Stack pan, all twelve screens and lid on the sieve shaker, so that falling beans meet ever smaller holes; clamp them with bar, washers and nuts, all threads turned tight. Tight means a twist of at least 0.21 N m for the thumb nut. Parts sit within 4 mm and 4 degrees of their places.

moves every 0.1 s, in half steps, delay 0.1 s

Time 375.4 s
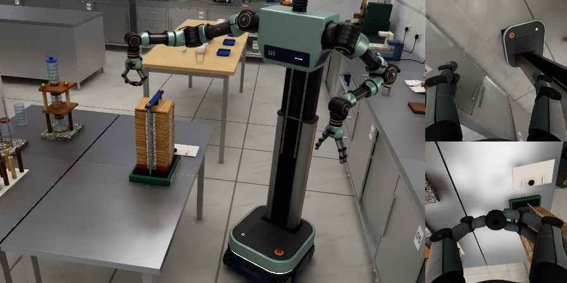C527 R401675753500600500596500472023t500478629i512518630m488518630e475616782 L639716663500600500439500579126t500575645i512426647m488426647e699632709

B478497518
B466494528
B455493536
B445491544
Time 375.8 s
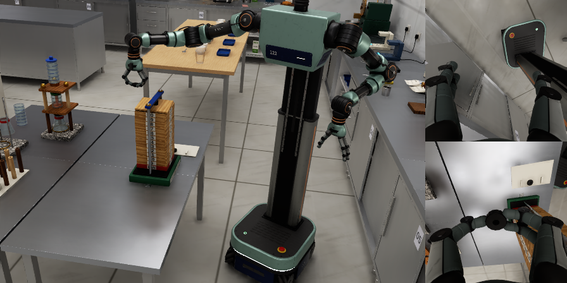C527 R403675750500600501597500477023t500478629i512518630m488518630e476616784 L645716671500600500435500576126t500575645i512426647m488426647e704632721

B439490549
B436489552
B435489554
B434488556
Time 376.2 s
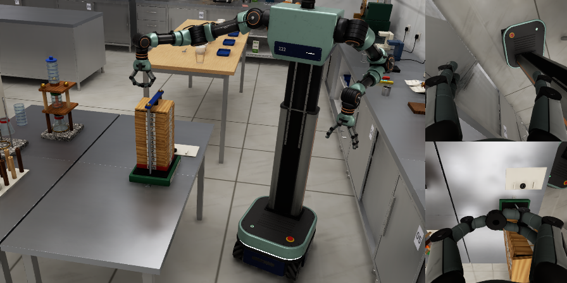C527 R414674747500600500600500490023t500478629i512518630m488518630e481616789 L665716702500600500425500567126t500575645i512426647m488426647e715632757

B438488553
B442490548
B448491543
B457493535
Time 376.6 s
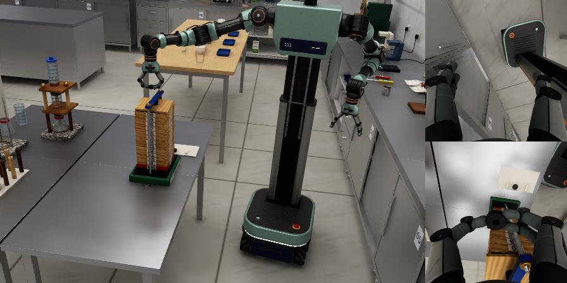C527 R425675742500600500600500506023t500478629i512518630m488518630e485616793 L680716737500600500416500554126t500575645i512426647m488426647e721632800

B466495528
B477497519
B490499509
hold
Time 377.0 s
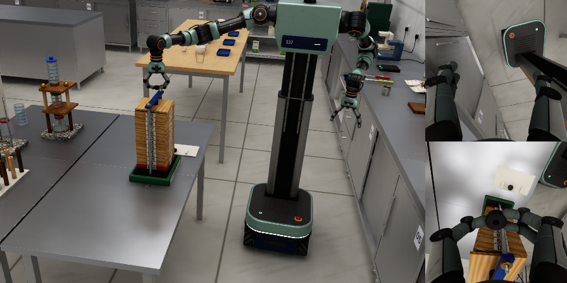C527 R432675741500600500599500515023t500478629i512518630m488518630e486616797 L686716758500600499411500547126t500575645i512426647m488426647e721632823

hold
hold
hold
hold
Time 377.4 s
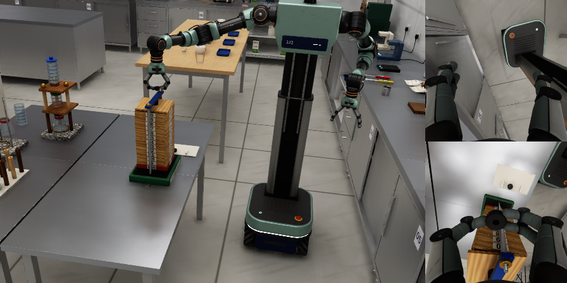C527 R432675739500600501599500515023t500478629i512518630m488518630e486616797 L686716757500600500411500546126t500575645i512426647m488426647e721632824

R503470507
R504448499498498500500
R510436484498494500500
R515438469500486500500
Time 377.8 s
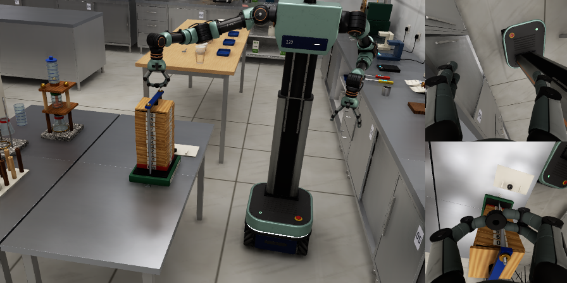C527 R432670740500600500599500515023t500478629i512518630m488518630e486614798 L686716758500600500411500546126t500575645i512426647m488426647e721632824

R520454447500476500500
R528474428500468500500
R532486421500464500500
R531490423500464502500
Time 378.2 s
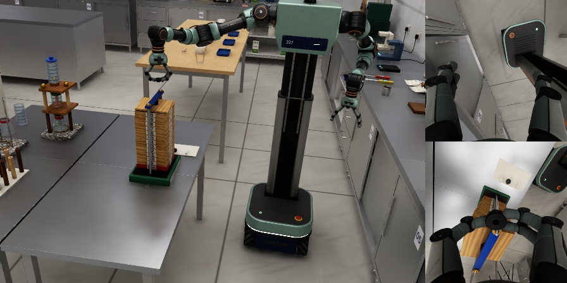C527 R435661729500600500595500531023t500478629i512518630m488518630e487616788 L686716758500600500411500546126t500575645i512426647m488426647e721632824

R526498438500470502500
R517506459500480500500
R511506480500490500500
hold
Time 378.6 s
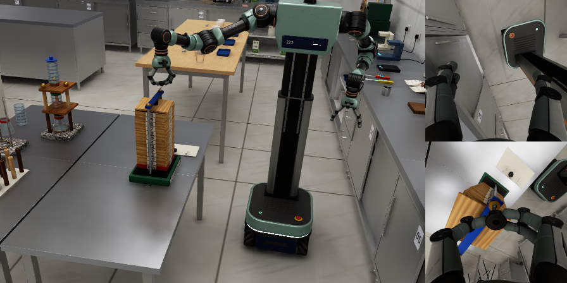C527 R440661716500600500586500550023t500478629i512518630m488518630e492620774 L686716757500600500411500546126t500575645i512426647m488426647e721632824

hold
hold
hold
hold
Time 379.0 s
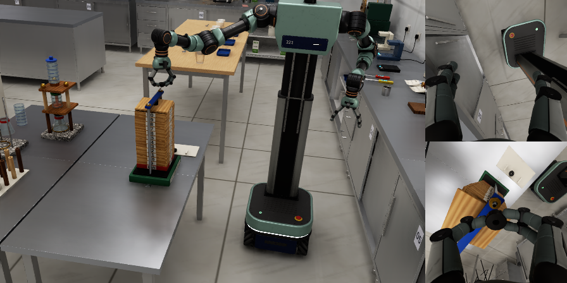C527 R441661715500600500586500552023t500478629i512518630m488518630e492620773 L686716758500600500411500546126t500575645i512426647m488426647e721632824

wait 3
R496502509
R490510516
R490514518
R493512515
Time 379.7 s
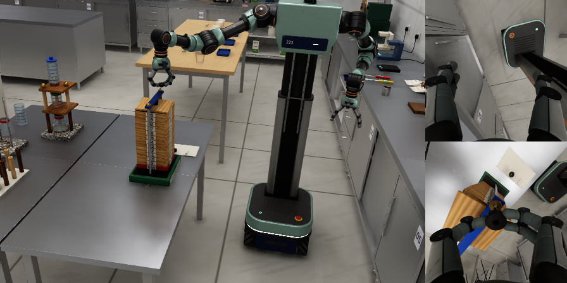C527 R439662716500600500586500552023t500478629i512518630m488518630e492620774 L686716757500600500411500546126t500575645i512426647m488426647e721632824

R498506510
hold
hold
hold
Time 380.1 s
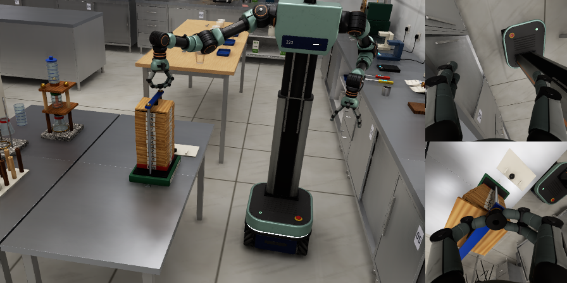C527 R438665718500600500586500552023t500478629i512518630m488518630e492620775 L686716758500600500411500546126t500575645i512426647m488426647e721632824

hold
R502500500
R502504500
R502508500
R502508500502500500500
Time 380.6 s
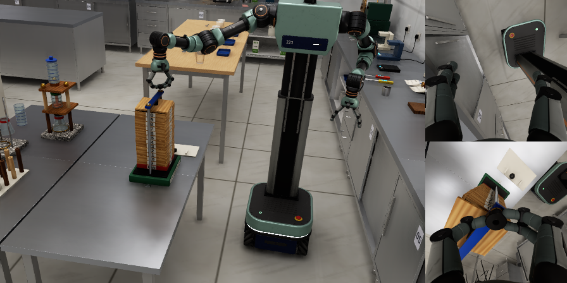C527 R438665718500600500586500552023t500478629i512518630m488518630e492620775 L686716758500600500411500546126t500575645i512426647m488426647e721632824

R502510500
R502508502
R502512500
R502514500500500500500
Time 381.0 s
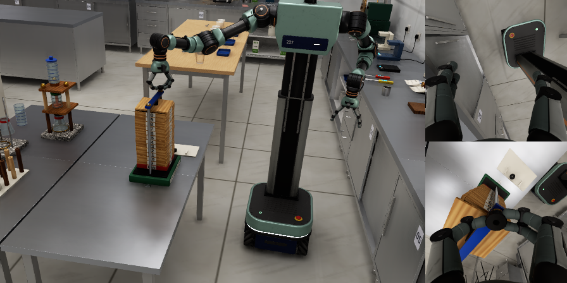C527 R438667718500600500586500552022t500479629i512517630m488518629e492621774 L686716758500600500411500546126t500575645i512426647m488426647e721632824

R500498500i500496499m500496499
hold
hold
hold
